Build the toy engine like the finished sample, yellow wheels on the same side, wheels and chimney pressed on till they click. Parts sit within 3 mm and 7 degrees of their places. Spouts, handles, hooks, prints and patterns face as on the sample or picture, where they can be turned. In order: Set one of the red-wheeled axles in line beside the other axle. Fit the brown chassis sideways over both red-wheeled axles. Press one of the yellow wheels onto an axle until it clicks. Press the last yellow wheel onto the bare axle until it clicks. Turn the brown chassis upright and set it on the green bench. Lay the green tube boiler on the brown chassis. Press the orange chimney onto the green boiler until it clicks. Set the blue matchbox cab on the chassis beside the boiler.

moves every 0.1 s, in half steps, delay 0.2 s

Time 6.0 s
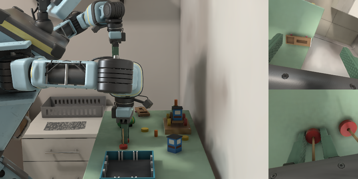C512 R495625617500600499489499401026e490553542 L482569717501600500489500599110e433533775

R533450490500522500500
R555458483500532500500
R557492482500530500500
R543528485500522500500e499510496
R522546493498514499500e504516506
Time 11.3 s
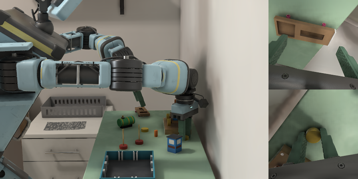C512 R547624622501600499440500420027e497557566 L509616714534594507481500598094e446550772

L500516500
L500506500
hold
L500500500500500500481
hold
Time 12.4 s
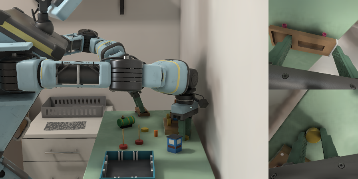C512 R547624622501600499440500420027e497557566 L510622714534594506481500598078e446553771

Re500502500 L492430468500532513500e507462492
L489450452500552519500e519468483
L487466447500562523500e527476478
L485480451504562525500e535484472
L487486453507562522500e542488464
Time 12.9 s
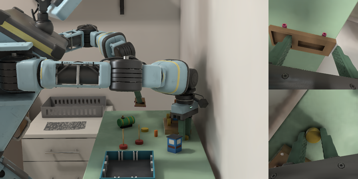C512 R547624622501600499440500420027e497557566 L507608706524597498511500599078e449545768

L487488453510562520500e547488457
L487490453512562521500e549486451
L487492453512562519500e548484447
L488492456516562516500
L489492458518562515500
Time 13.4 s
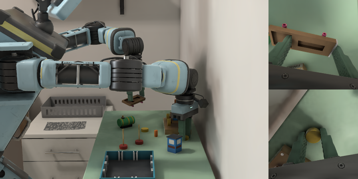C512 R547624622501600499440499420027e497557566 L504605694504600498559500581078e459542759

L492494457519562513500
L492494457520560509500
R500500500 L492492457521562507500
L494490458521562505500e531480428
L497492459523562502500e525474426
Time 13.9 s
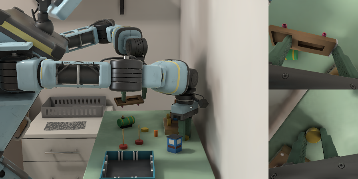C512 R548624622501600499440499420027e497557566 L501603682494598516594500535078e471539743

L498492457524562498500
L499492455523560495500
L499490453523562495500
L499490453522562493500
L501490454519562488500
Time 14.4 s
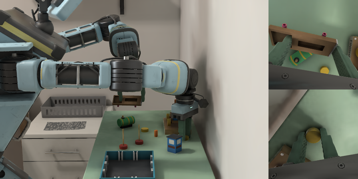C512 R547624622501600499440499420027e497557566 L500600670509592537597499478078e478534724

L502490452518562485500e500474451
L501490448518562485500e498474451
L502490446514562484500e495476458
L502490446513562481500
L502488446511560481500
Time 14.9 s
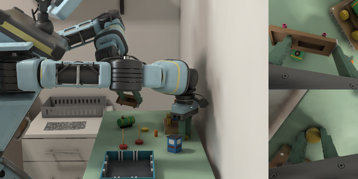C512 R547624622501600499440499420027e497557566 L500598655546580538564500423078e479527707

L499488442507560479500
L499488441504562476500
L498488440502562475500
L496488439502562477500
L494488439497562478500e493484508
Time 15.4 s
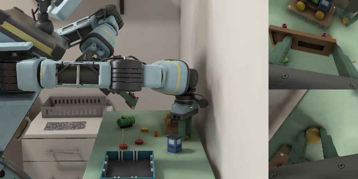C512 R547624622501600499440500420027e497557566 L500595641573567513517500402078e477523702

L494490439495562477500e497492516
L491490435493562478500e502504524
L489490435488562479500e505514529
L487492434486562480500e508524532
L482504424487558483500e516542520
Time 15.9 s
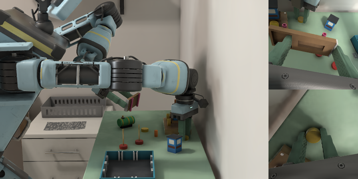C512 R547624622501600499440500420027e497557566 L498592623578548461455501411078e477522706

L483518420486550487500e521558505
L489538445490530492500
L497546478497510497500
L499532496
L500512500
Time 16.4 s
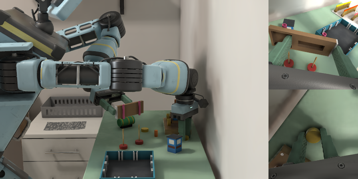C512 R547624622501600499440500420027e497557566 L494595606560534428423501436078e481533707

hold
hold
L500508500
L498516499500498500500
L498514499
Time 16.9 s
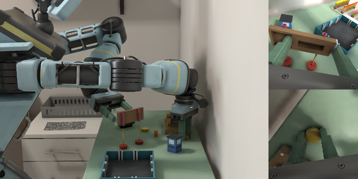C512 R547624622501600499440500420027e497557566 L494600606560534428423501436078e482537706

L500510500
L502508501
L500508500
L500504500
hold
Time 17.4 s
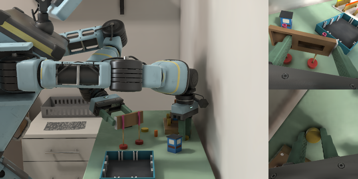C512 R547624622501600499440500420027e497557566 L494603606561534428423501436078e482540705

hold
L500518500
L500536500
L500544500499498502500
L500544500
L498542499
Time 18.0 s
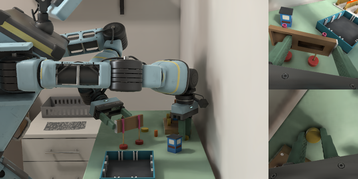C512 R547624622501600499440500420027e497557566 L494607606561534428424501436078e483544704

L498536499e502524488
L500520500e501510492
hold
hold
R490470499500502500500e498476489
